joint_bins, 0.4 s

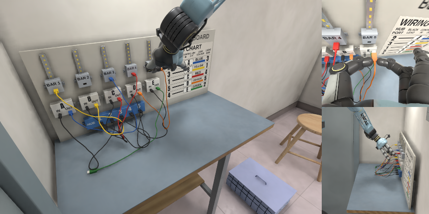R joints 18 71 49 110 36 -58 24, 835 200 278, 76 -2 -65, 8 -99 12, 7, tips 0 -18 159, 30 108 169, 0 13 160, -30 108 169. Torso joints 773. Camera 147 392 505, 83 -22 -51, -27 -96 -3

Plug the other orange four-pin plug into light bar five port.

125 133 125 114 125 142 121 0 128 130 127 128 126 129 128 126 126 128 126 129 128
